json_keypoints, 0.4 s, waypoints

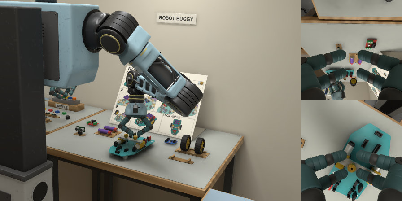R 330 -158 65, -22 -11 -97, -45 89 0, 13, tips 19 -15 109, 19 14 109, -19 15 109, -19 -15 109. L 439 258 131, 0 -41 -91, 100 0 0, 16, tips 19 16 109, 19 -16 109, -19 -16 109, -19 16 109. Base. Camera -739 -737 534, 87 42 -25, 45 -89 4
{"right": {"points": [356.3, -145.3, 181.7, 337.8, -173.2, 65.3, 322.9, -143.6, 65.3], "thumb": [18.6, -14.9, 109.3], "index": [18.6, 14.5, 108.8], "middle": [-18.6, 15.2, 108.8], "ring": [-18.6, -15.1, 108.7]}, "left": {"points": [439.3, 307.0, 240.8, 457.2, 258.1, 131.2, 420.8, 258.1, 131.2], "thumb": [18.6, 16.2, 108.8], "index": [18.6, -16.4, 109.0], "middle": [-18.6, -16.4, 108.8], "ring": [-18.6, 16.4, 108.6]}, "base": [0.0, 0.0, 0.000]}

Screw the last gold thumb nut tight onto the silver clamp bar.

{"right": {"points": [348.9, -140.7, 182.5, 364.1, -170.4, 66.0, 331.0, -169.1, 66.1], "thumb": [18.6, -15.0, 109.4], "index": [18.6, 14.5, 108.5], "middle": [-18.6, 14.5, 108.6], "ring": [-18.6, -14.4, 108.5]}, "left": {"points": [439.2, 306.9, 240.8, 457.2, 258.0, 131.2, 420.7, 258.1, 131.2], "thumb": [18.6, 17.0, 109.0], "index": [18.6, -16.9, 108.8], "middle": [-18.6, -17.0, 108.7], "ring": [-18.6, 17.2, 108.3]}, "base": [-0.2, -0.1, 0.000]}
